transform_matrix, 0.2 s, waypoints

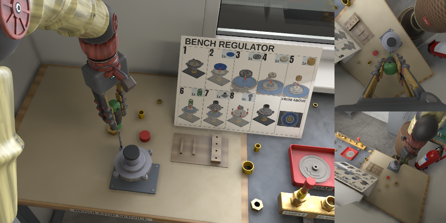R 486 -16 255, -3 -3 -100, -77 63 0, 30. Camera -37 -179 950, 61 4 -79, 7 -100 1
matrix: -0.632 -0.774 -0.029 0.486 -0.774 0.633 -0.034 -0.016 0.044 0.001 -0.999 0.255; gripper: 0.030

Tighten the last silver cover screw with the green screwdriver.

matrix: -0.135 -0.991 -0.008 0.486 -0.990 0.135 -0.045 -0.015 0.045 0.002 -0.999 0.254; gripper: 0.021
